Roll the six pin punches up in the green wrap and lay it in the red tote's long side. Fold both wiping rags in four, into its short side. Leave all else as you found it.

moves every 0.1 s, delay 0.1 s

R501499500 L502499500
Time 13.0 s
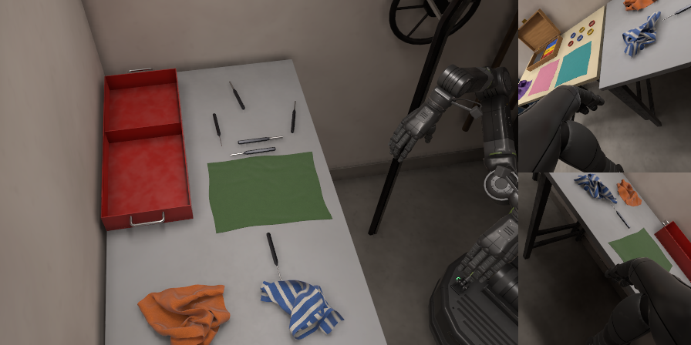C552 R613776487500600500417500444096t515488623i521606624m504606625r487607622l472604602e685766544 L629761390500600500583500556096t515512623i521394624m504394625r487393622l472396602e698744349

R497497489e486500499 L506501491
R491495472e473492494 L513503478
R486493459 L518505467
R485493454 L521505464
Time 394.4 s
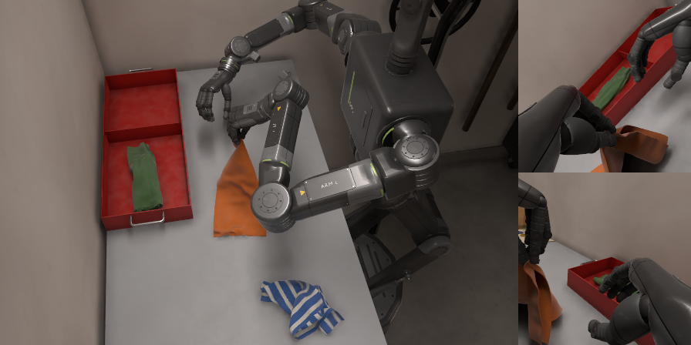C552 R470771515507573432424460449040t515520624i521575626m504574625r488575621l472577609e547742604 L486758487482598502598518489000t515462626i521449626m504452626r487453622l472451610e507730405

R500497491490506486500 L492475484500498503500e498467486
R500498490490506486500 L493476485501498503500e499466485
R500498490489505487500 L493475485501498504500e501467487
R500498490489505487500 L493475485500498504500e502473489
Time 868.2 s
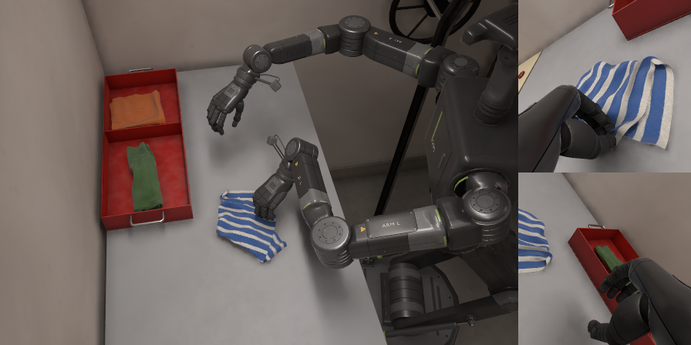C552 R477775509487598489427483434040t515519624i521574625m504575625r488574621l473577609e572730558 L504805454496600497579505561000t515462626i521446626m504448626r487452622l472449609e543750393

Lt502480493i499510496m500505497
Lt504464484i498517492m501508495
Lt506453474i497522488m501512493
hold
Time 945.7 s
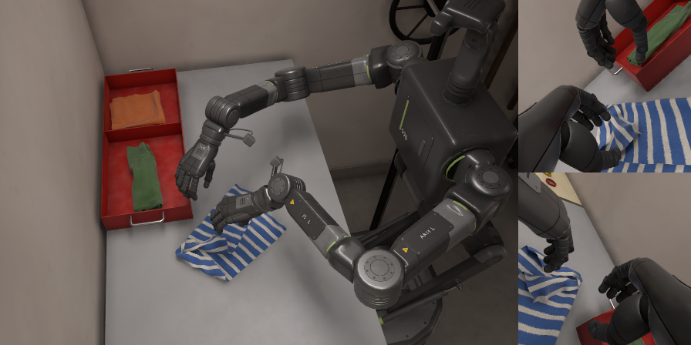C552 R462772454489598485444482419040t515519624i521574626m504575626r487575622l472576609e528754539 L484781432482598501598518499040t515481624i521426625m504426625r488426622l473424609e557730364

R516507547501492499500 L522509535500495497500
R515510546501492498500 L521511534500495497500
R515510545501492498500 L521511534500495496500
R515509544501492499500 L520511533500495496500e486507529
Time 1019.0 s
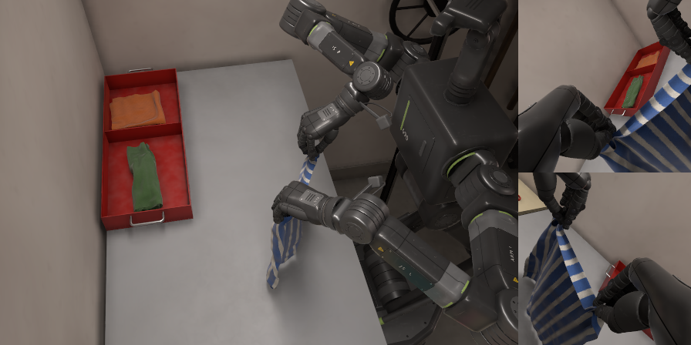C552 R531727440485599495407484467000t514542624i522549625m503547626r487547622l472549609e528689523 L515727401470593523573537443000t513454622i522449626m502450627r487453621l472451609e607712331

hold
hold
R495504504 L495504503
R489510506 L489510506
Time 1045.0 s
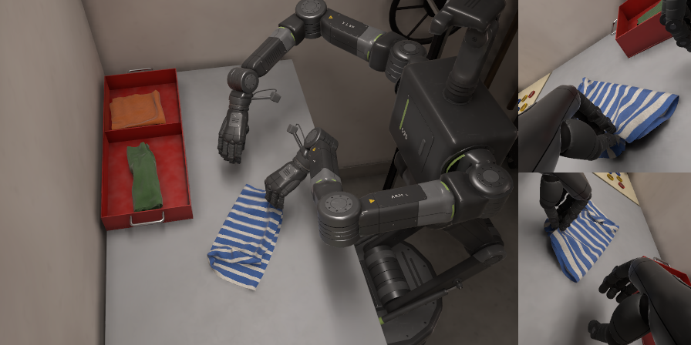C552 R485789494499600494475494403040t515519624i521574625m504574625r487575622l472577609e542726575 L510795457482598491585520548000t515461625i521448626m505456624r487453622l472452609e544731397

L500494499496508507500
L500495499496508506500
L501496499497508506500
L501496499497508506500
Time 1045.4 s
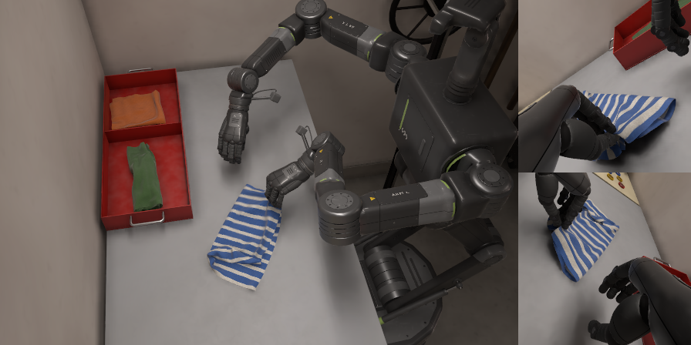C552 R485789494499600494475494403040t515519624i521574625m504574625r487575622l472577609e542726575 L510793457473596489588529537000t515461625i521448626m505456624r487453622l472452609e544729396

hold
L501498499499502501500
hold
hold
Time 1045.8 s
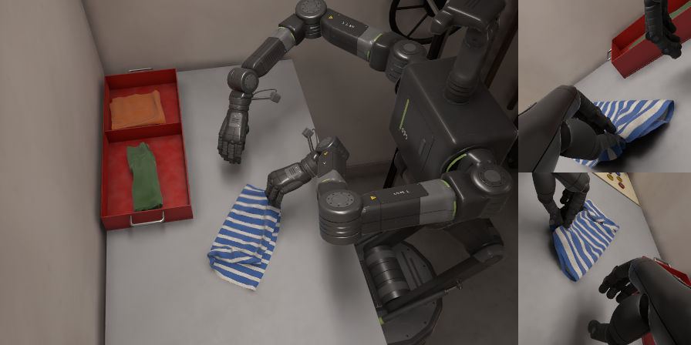C552 R485789494499600494475494403040t515519624i521574625m504574625r487575622l472577609e542726575 L509793457468594489589534531000t515461625i521448626m505456624r487453622l472452609e544728396

L503500501502496497500
L505501503504492494500
L507502504505490492500
L507502504505489491500e499506507
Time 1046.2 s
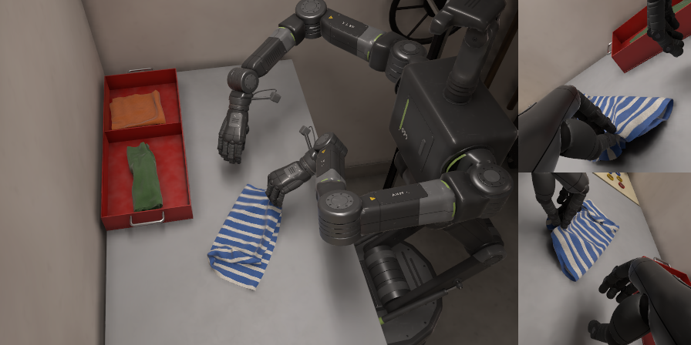C552 R485789494499600494475494403040t515519624i521574625m504574625r487575622l472577609e542726575 L511793458476596490588526540000t515461625i521448626m505456624r487453622l472452609e544730397

L507502504505489491500
L506502504505490491500
L506502503505490491500
L505503502505490492500
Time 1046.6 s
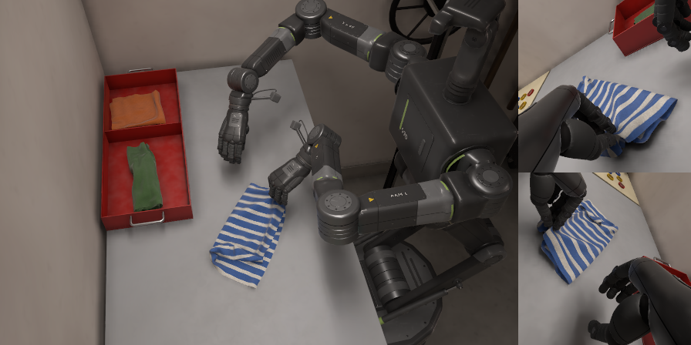C552 R485789494499600494475494403040t515519624i521574625m504574625r487575622l472577609e542726575 L514795460490599494583512554000t515461625i522448626m505456624r487453622l472452609e544733399

L503505501504493494500
L501507499502496497500
L500507498
L499507497500499499500
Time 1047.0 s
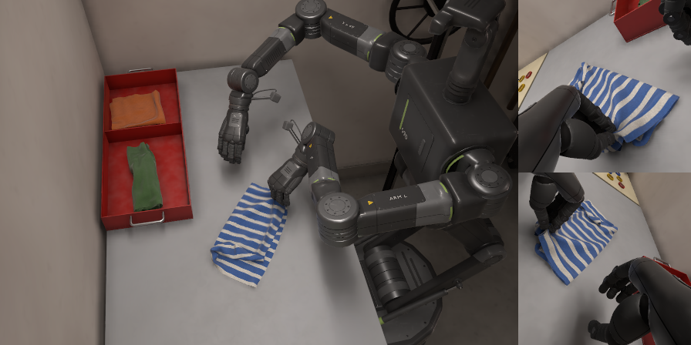C552 R485789494499600494475494403040t515519624i521574625m504574625r487575622l472577609e542726575 L514798460496600497580505560000t515459624i522447626m505459622r487453622l472452609e544736399

L498507497t506460476i496528486
L498508497
L498507497501500500500
L498507496
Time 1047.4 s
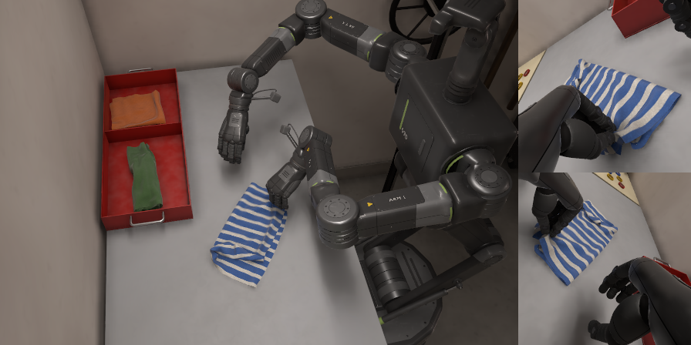C552 R485789494499600494475494403040t515519624i521574625m504574625r487575622l472577609e542726575 L513801459497600497579504561000t515459624i522447627m505459622r487453622l472452609e544738399

L498507496
L498507497
L499504498
hold
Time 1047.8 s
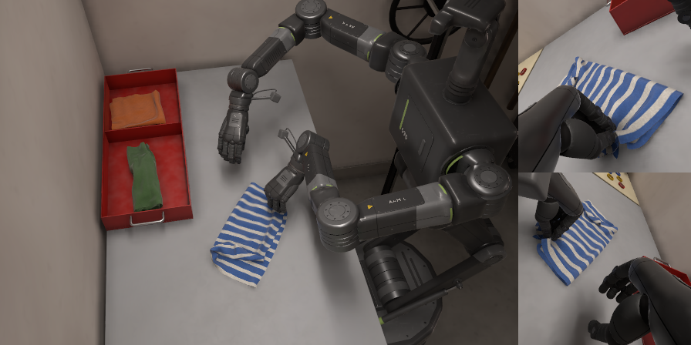C552 R485789494499600494475494403040t515519624i521574625m504574625r487575622l472577609e542726575 L512804458497600498579504561000t515459624i523447627m505459622r487453622l472452609e545739398

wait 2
Lt506461477
Lt505466482i496523489m500502498r500497500l500497501
L502499500t502488494i498505497m499487503r499489501l498489502
Lt500513500i499486499m499471505r500481501l499479501
L503499501t500523501i499482500r500480500l500480500
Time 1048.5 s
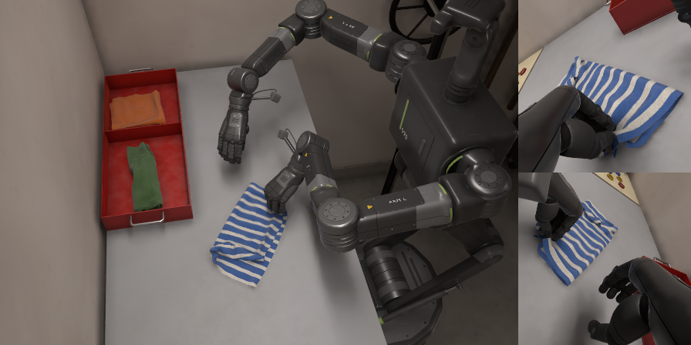C552 R485789494499600494475494403040t515519624i521574625m504574625r487575622l472577609e542726575 L512804458497600498579504561000t515457622i522443626m505449624r487443623l470441611e545739398

Lt500528502i499480499m500482502r501487499l501487499e499497502
L503499501t500516501i499489499m500490499r501491499l501492499
Lt500504500i499497499r500494499l501495499
Li500501500r500496500
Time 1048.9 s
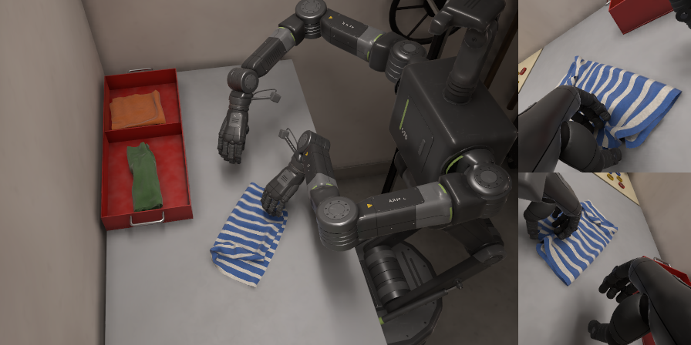C552 R485789494499600494475494403040t515519624i521574625m504574625r487575622l472577609e542726575 L513804459497600498579504561040t515482625i521425625m504428626r488428622l472426609e545739399

Lm500499500
hold
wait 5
L499499500500504500500
L498499501500508500500
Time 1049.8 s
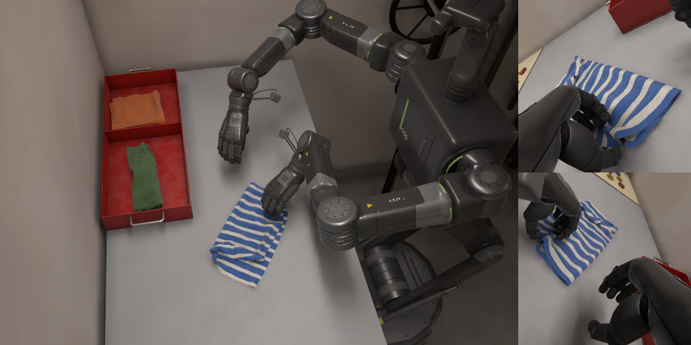C552 R485789494499600494475494403040t515519624i521574625m504574625r487575622l472577609e542726575 L512804459497600498580504559039t515480625i521426626m504427626r488426622l472425609e545739399

L497499502500509500500
L497499502500509500500
L498501501500506500500
L500503500
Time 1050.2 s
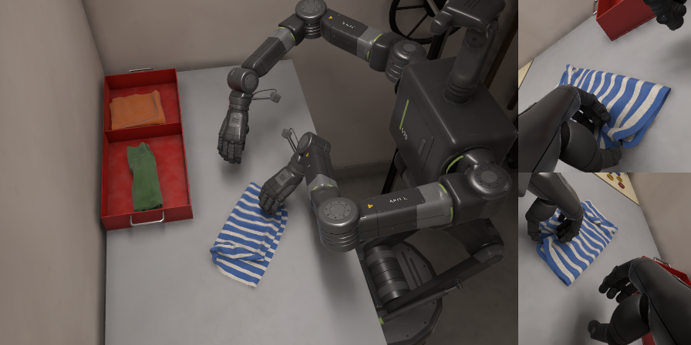C552 R485789494499600494475494403040t515519624i521574625m504574625r487575622l472577609e542726575 L511804460497600498587504549039t515480625i521426626m504427626r488426622l472424609e545738397

L501504499501501500500
L501503499
L501502499
hold
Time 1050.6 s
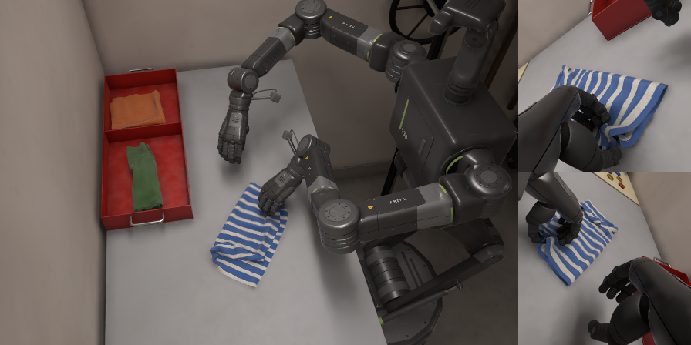C552 R485789494499600494475494403040t515519624i521574625m504574625r487575622l472577609e542726575 L511806460497600499587503549038t515480624i521426626m504427625r488426622l472424609e545738397

hold
Lt500495500i500506500m500505500r500505500l500506500
hold
L500501499t500494500i500506500m500505500r500505500l500506500
Lt500494500i500506500m500505500r500505500l500505500
Li500506500m500505500r500505500l500505500
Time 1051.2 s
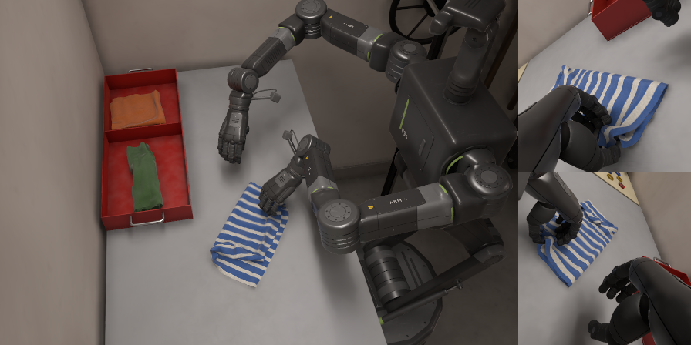C552 R485789494499600494475494403040t515519624i521574625m504574625r487575622l472577609e542726575 L511805460497600499587503549030t515477625i521433626m504432625r488431622l472431609e545738397

L501501499t500494500i500506500m500505500r500506500l500505500
Lt500493500i500506500m500505500r500506500l500505500
Lt500493499i500506499m500505500r500506500l500505500
Lt500492499i500507499m500505500r500506500l500505500
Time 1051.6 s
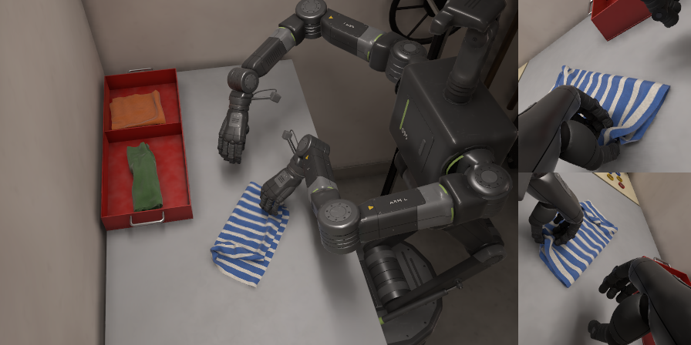C552 R485789494499600494475494403040t515519624i521574625m504574625r487575622l472577609e542726575 L511805460497600499587503549019t515473625i521440626m504438625r488438622l472437609e545738397

Lt500492499i500506500m500505500r500506500l501505500
Lm500505500r500506500l501505500
Lt500495500i500505500m500505500r500506500l500505500
Lt500495500i500507499m500505500r500506500l500505500
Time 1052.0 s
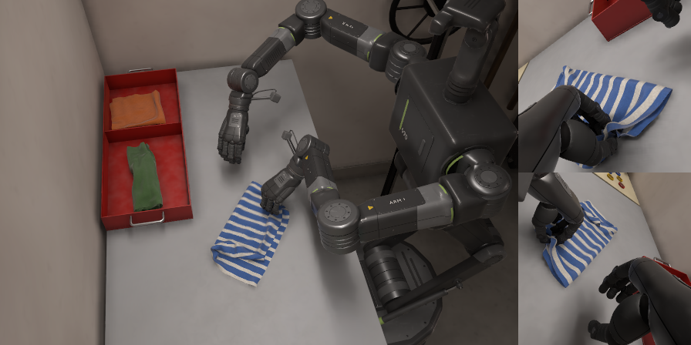C552 R485789494499600494475494403040t515519624i521574625m504574625r487575622l472577609e542726575 L510805460497600499587504549008t515466625i521445626m504442625r488446622l473443609e545738397

Lt500493500m500501500r500506500l500505500
Lt500490497i499506498m500503499l500505500
Lt502473490i498515494m500508497
Lt505460479i497523489m501513494
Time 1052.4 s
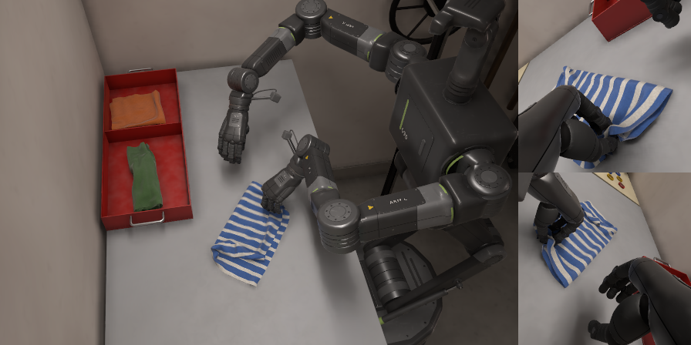C552 R485789494499600494475494403040t515519624i521574625m504574625r487575622l472577609e542726575 L511805460497600499587504549004t515465625i521448626m504443626r487452622l472450609e545738397

Lt506457476i497526487m501514494
Lr500501499
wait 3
L501501498
hold
L500501498
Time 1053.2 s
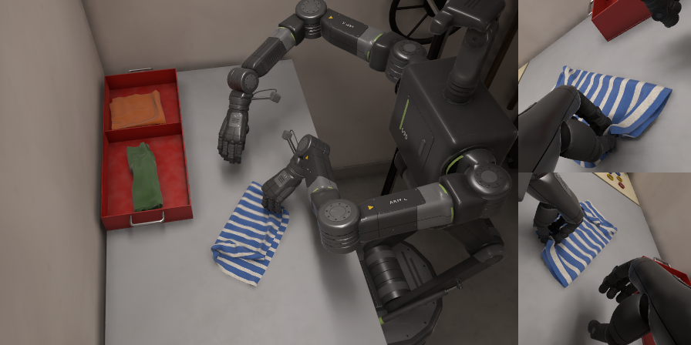C552 R485789494499600494475494403040t515519624i521574625m504574625r487575622l472577609e542726575 L511805460497600499587503549001t515463625i522448626m504446625r487452622l472451609e545738397

hold
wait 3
L500501498
hold
hold
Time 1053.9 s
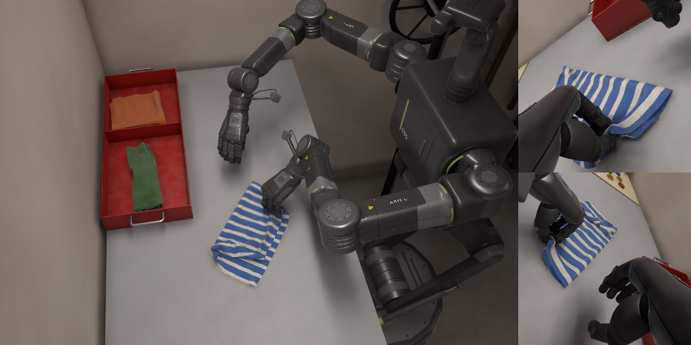C552 R485789494499600494475494403040t515519624i521574625m504574625r487575622l472577609e542726575 L510805460497600499587503549001t515463625i522448626m504447625r487452622l472451609e545738396

hold
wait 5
L502498499499500501500
L502494499498501502500
L502491500498502503500
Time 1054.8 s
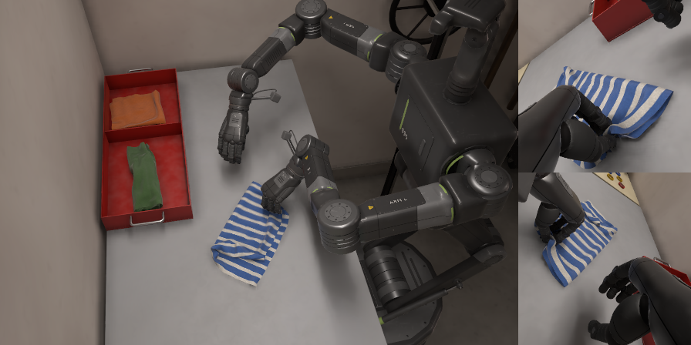C552 R485789494499600494475494403040t515519624i521574625m504574625r487575622l472577609e542726575 L510805459496600497587505548001t515463625i522448626m504446625r487452622l472451609e545738397

L502490500499502503500
L503491500499503504500e499492500
L503491499498504505500e499492501
L503492500497505507500e498491504
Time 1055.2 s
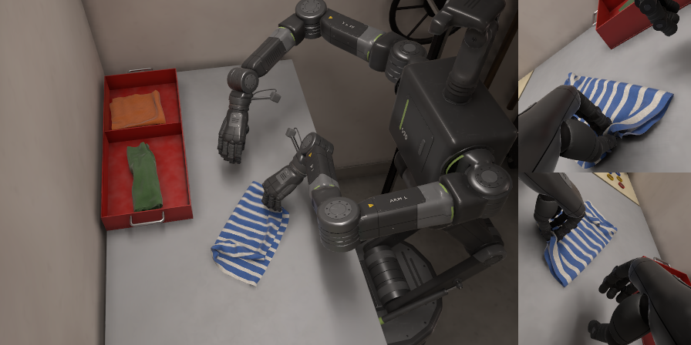C552 R485788494499600494475494403040t515519624i521574625m504574625r487575622l472577609e542726575 L510801460490599496589511544001t515463625i522448626m504446625r487452622l472451609e544735397

L504494500496506508500e498494505
L504494500496506510500
L504494500496506510500
L504495500496507510500
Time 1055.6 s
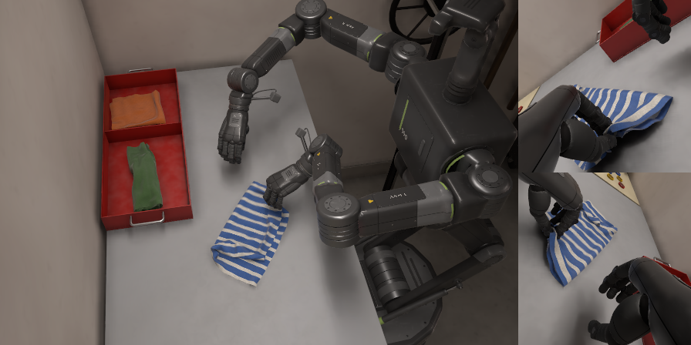C552 R485789494499600494475494403040t515519624i521574625m504574625r487575622l472577609e542726575 L511799460477597492590524536001t515463625i522448626m504446625r487452622l472451609e544733398

L504495500496507510500
L504495500496507510500
L504495500496506509500
L503497500497504506500
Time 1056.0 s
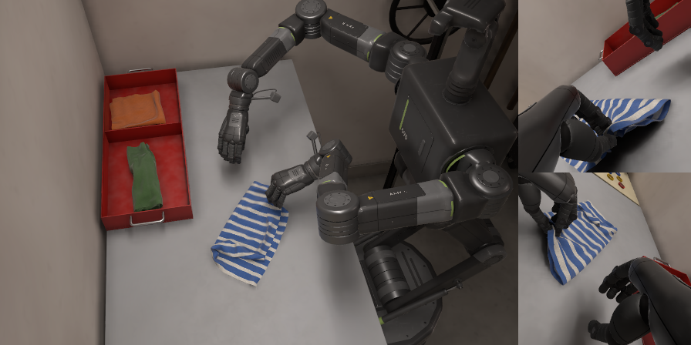C552 R485789494499600494475494403040t515519624i521574625m504574625r487575622l472577609e542726575 L512797460463592489589538526001t516463625i522448626m504446626r487452622l472451609e544732399

L502498500499502503500
L501499499
hold
hold
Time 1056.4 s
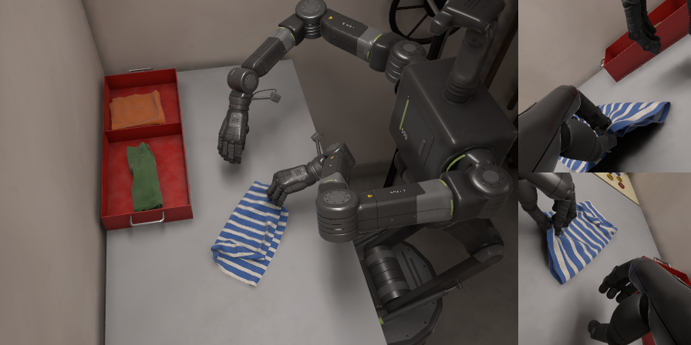C552 R485789494499600494475494403040t515519624i521574625m504574625r487575622l472577609e542726575 L512797460461591489588541524001t516463625i522448626m504446626r487452622l472451609e544731399

hold
R507503490501502500500 L501499499500501501500
R513508482501504500500 L501500499500502502500
R516510476501505500500 L502500499499502502500
R515509477500506500500e493496491 L502500499499502502500
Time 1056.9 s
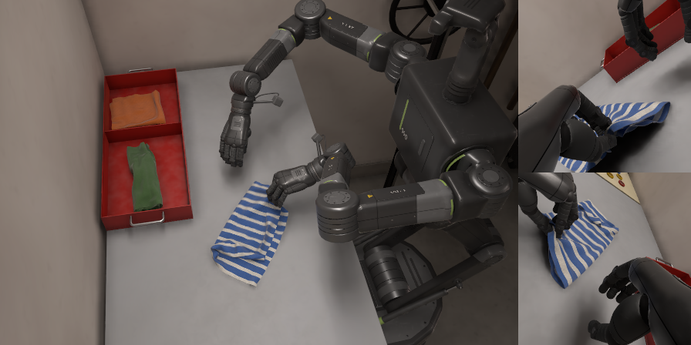C552 R488791490499600495471495404040t515519624i521574625m504574625r487575622l472577609e540726574 L512797460459591490588542522001t516463625i522448626m504446626r487452622l472451609e544732399

R515510477500506500500e492494490 L502499500500503503500
R516511477501507500500 L501500500500503503500
R516512478501507500500 L502501499499502502500
R514510479500506500500 L501499499499502502500
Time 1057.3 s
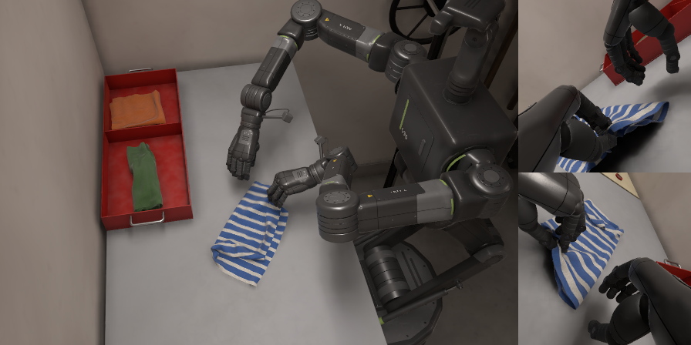C552 R494796480499600496463496407040t515519624i521574625m504574625r487575622l472577609e536724569 L512798460456589490587545519001t516463625i522448626m504446626r487452622l472451609e544732399

R511511485 L501499500500502502500
R506510492 L501499500
R503508497
R501507499
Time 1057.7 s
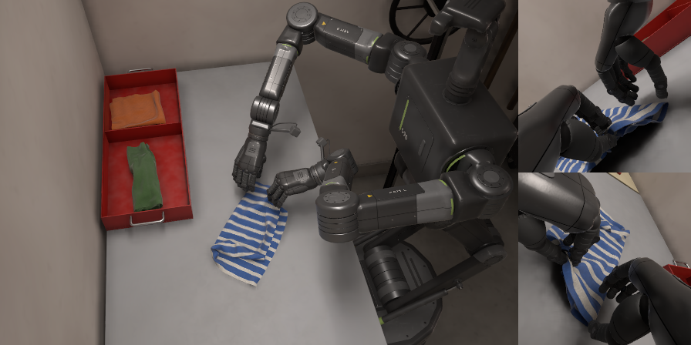C552 R497800475499600496459496409040t515519624i521574625m504574625r487575622l472577609e535726566 L512798460454588491587547517001t516463625i522448626m504446626r487452622l472451609e544731399

R501508499
R501509499
R501508499
R501507500
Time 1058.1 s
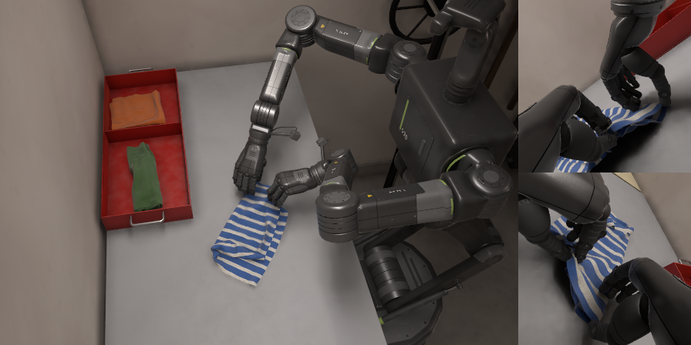C552 R497804475499600496459496409040t515519624i521574625m504574625r487575622l472577609e534728566 L512798460454588491587547517001t516463625i522448626m504446626r487452622l472451609e544731399

R501504500
hold
R502500499 L501499499
hold
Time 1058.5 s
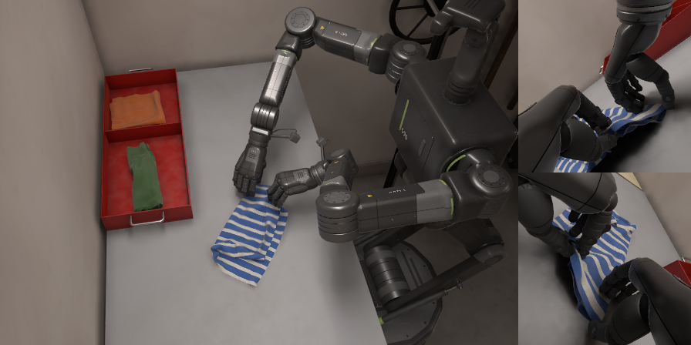C552 R497805475499600496459496409040t515519624i521574625m504574625r487575622l472577609e534728566 L512798460454588491587547517001t516463625i522448626m504446626r487452622l472451609e544731399

hold
Rt500505500i500495500m500495500r500494500l500495500
hold
R501500499m500495500r500494500l500495500
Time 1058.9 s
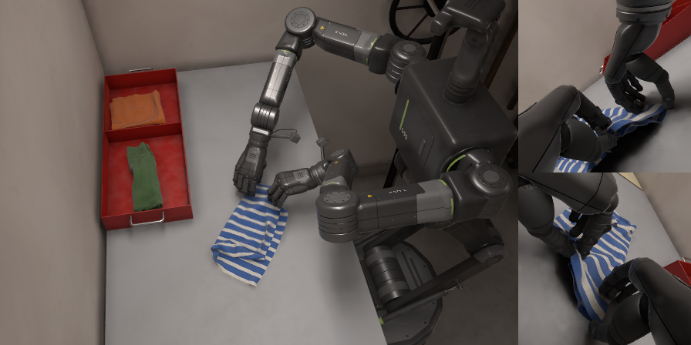C552 R497805475499600496459496409035t515521624i521571625m504571625r487570622l472573609e534728566 L512798460454588491587547517001t516463625i522448626m504446626r487452622l472451609e544731399

Rt500504500i500495500m500495500r500494500l500495500
Rt500504500m500495500r500494500l500495500
Rt500505500i500495500m500495500r500494500l500495500
Rt500505500i500495500m500494500r500494500l500495500
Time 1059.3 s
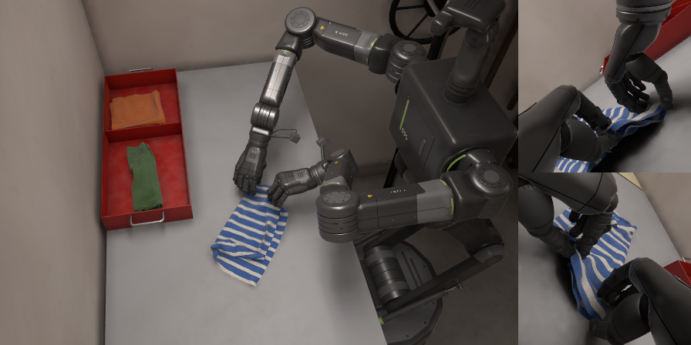C552 R497805475499600496459496409027t515523624i521566625m504565626r487563622l472567609e534728565 L512798460454588491587547517001t516463625i522448626m504446626r487452622l472451609e544731399

Rt500506500i500495500m500494500r500494500l500495500
Rt500506500i500495500m500494500r500494500l501495500
Rt500506500i500495500m500494500r500494500l501495500
Rt500507500i500495500m500494500r500494500l500495500
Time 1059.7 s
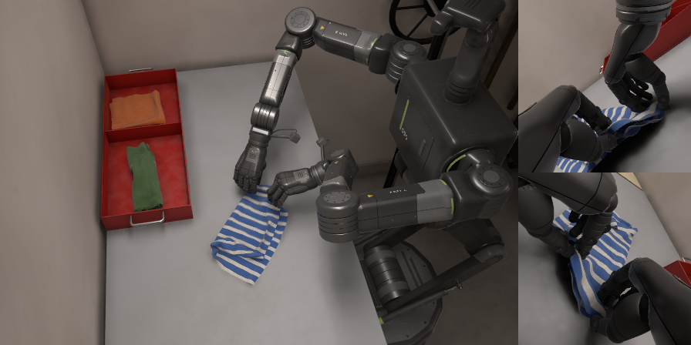C552 R497805475499600496459496409016t515528625i521560625m504558626r487556622l473561609e534728565 L512798460454588491587547517001t516463625i522448626m504446626r487452622l472451609e544731399

Rt500507500i500495500m500494500r500494499l500495500
Rt500507500i500495500m500494500r500494499l500495500
R502501500501501500500t500507499i500494500m500494499r500495500l500495500
Rt500507499i500494500m500493499l500495500
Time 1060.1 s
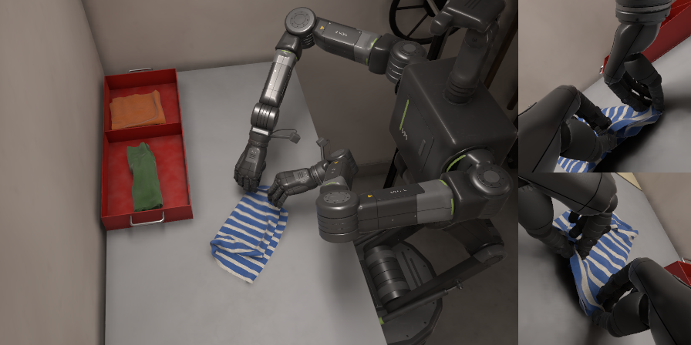C552 R497805475499600496459496409004t515534625i521554626m504553626r487549622l472555609e534728565 L512798460454588491587547517001t516463625i522448626m504446626r487452622l472451609e544731399

Rt500508499i500493499m500498499l500495500
R501501501500500500500t500505499i500497499m500498499l500496500
Rt502522493i499488496m500493497
Rt504536483i498481491m501488494
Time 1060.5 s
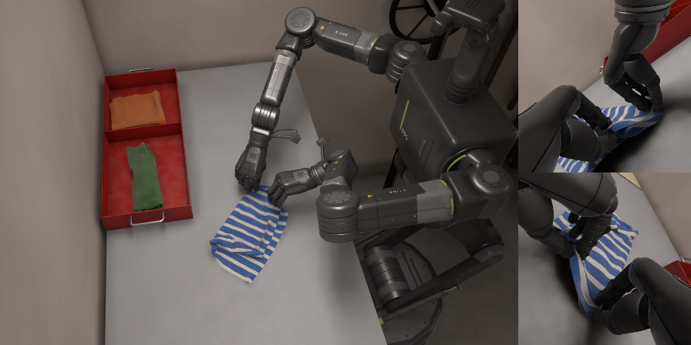C552 R497805475499600496458496409002t515534626i521551626m504552626r487547622l472550609e534728566 L512798460454588491587547517001t516463625i522448626m504446626r487452622l472451609e544732399

Rt506546475i497476488m501485493
Rm501486493
hold
Rm499486492
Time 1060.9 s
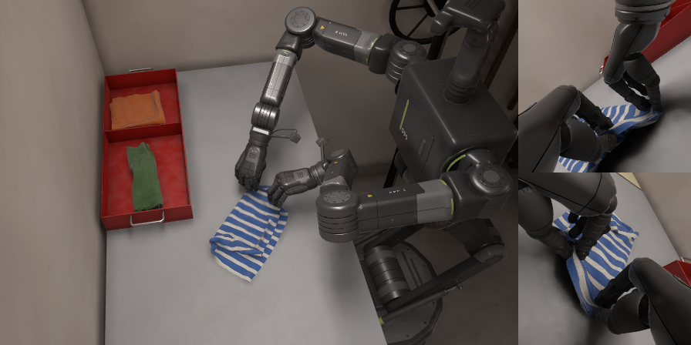C552 R497805475499600496458496409000t516536625i521552626m506551626r487547622l472549609e534728566 L512798460454588491587547517001t516463625i522448626m504446626r487452622l472451609e544732399

hold
hold
Rt505545475i497474487m501485492
hold
hold
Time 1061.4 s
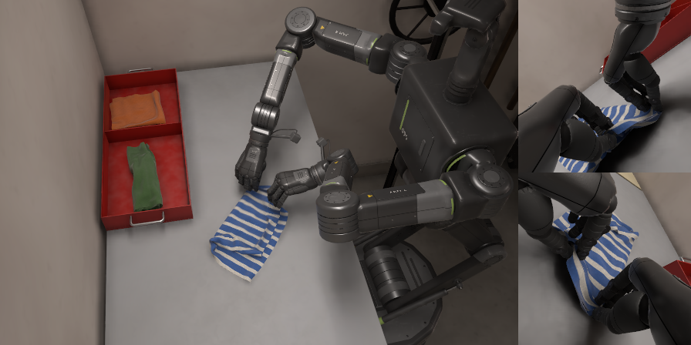C552 R497805475499600496458496409000t515537625i521551626m503550626r487547622l472549609e534728566 L512798460454588491587547517001t516463625i522448626m504446626r487452622l472451609e544732399

hold
Rm503485492
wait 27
R500495499499500500500 L501494498500501500500e500493500
R499489498497501501500 L500490496
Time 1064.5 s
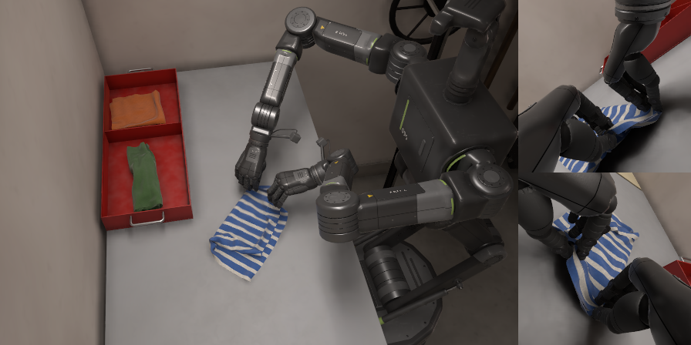C552 R497805475499600496458496409000t516537625i521552626m503550627r487547622l472549609e534728566 L512797460454588491587547517001t516463625i522448626m504446626r487452622l472451609e544731399

R498483497496501502500 L500488495500502501500
R499483498496501501500 L501488496500502501500
R498482497496501501500 L501487496500502501500
R498482497496502501500 L500488496500502501500
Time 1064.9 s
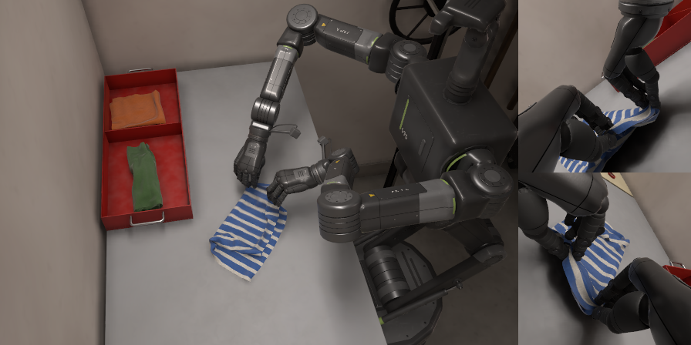C552 R496798474497599490457490410000t516537625i521552626m503550627r487547622l472549609e536726568 L511793458453588492587548515001t516463625i522448626m504446626r487452622l472451609e544727397

R498482497496502501500e503492505 L500488496500502501500
R498482497496501501500 L500488496500502501500
R499483497496501502500 L500488496500502501500e501488495
R499482497496501502500 L499487496500502501500
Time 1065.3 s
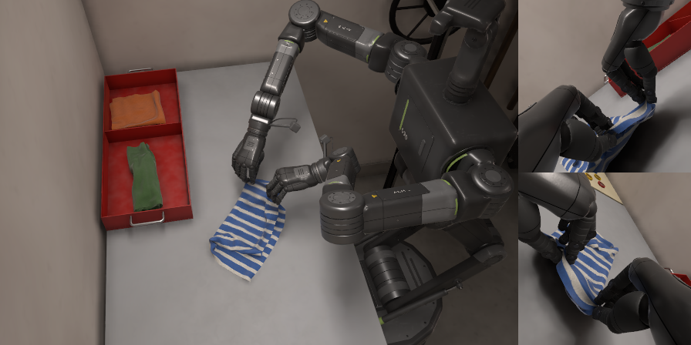C552 R494791473495599485456484412000t516537625i521552626m503550627r487547622l472549609e537724570 L511788457451587494586549512001t516463625i522448626m504446626r487452622l472451609e544723394

R499483498497501501500 L499487497499502501500
R498482498496501501500 L500487497499502500500
R498482498496502501500 L500487496500503500500
R498481497496502501500 L499486496
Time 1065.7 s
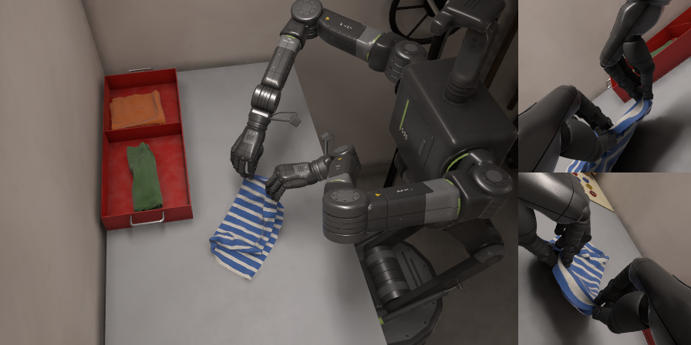C552 R493785472493598480454479414000t516537625i521552626m503550627r487547622l472549609e538723572 L510783456451587495587549509001t516463625i522448626m504446626r487453622l472451609e545719391

R498478497496502502500 L498481496500503502500
R497473497496503503500 L497477496500504502500e505481490
R496469498495505503500e505491505 L496472495500504502500e506477487
R496467497495505503500 L496469495500504502500e509477485
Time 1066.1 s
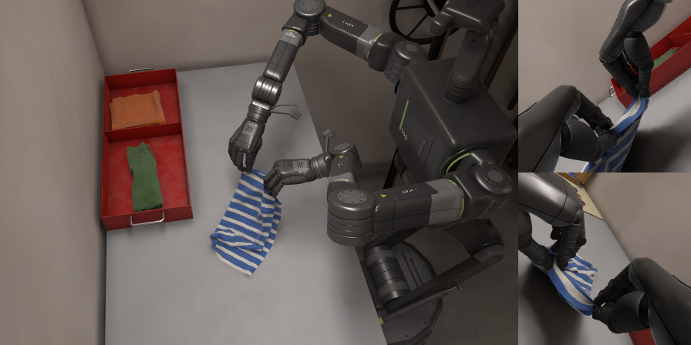C552 R491775471489596474451472417000t516537625i521552626m503550627r487547622l472549609e540721573 L508775455449586497586551505001t516463625i522448626m504446626r487453622l472451609e547712387

R496465497495505503500e503490504 L495466495500504503500e509477485
R496468498496505503500 L494468495500505502500e511479485
R494463498495505504500 L493463496501505503500e512477486
R496469498496505503500 L494468495500505502500e513480485
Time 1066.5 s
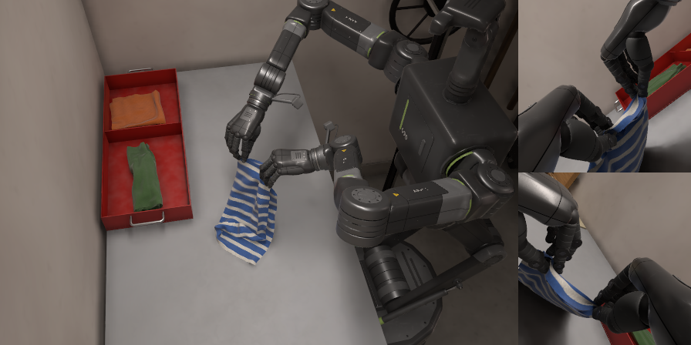C552 R489761470482593469447464423000t516537625i521552626m503550627r487547622l472549609e542717575 L505761453446584501584554500001t516462625i522448626m504446626r487453622l472451609e551703380

R496466498495506503500 L494466495500505503500e514480486
R496466498495506503500 L494466496500504502500e514481486
R495465498495505504500i497473486 L494464496500504503500e514482486
R495467498496505504500 L494466495500505503500e515484486
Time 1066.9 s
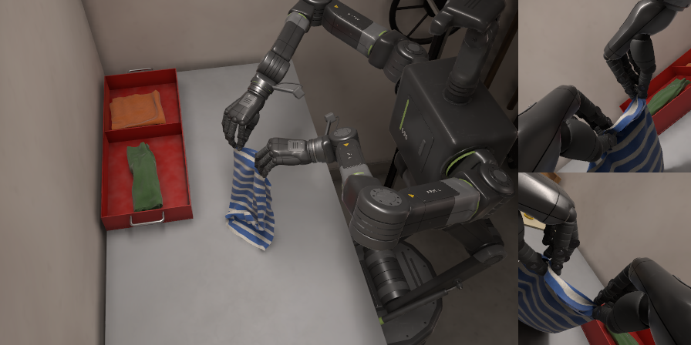C552 R486748470476590464443457430000t515537625i521552626m503551627r487547622l472549609e543714576 L502748452443582504582557495001t516462625i522448626m504446626r487453622l472451609e557695375

R495466498496505504500 L494466495500505503500e516484485
R496466497495505503500 L494466495501505502500e516486487
R496466498495505503500 L494465496501504502500e515487488
R496466498495506503500 L494465496500504502500e515487488
